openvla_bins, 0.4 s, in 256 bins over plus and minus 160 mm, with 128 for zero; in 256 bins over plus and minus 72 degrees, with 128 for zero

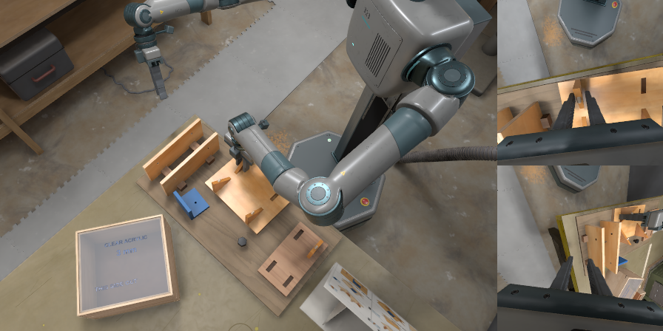R -299 -248 1289, 13 81 58, 43 48 -77, 36. L -21 -2 1338, -1 43 90, 70 65 -30, 26. Base. Camera 1254, 2 -43 -90

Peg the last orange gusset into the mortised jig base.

128 128 128 128 128 128 71 128 124 120 128 128 128 59 128 128 128
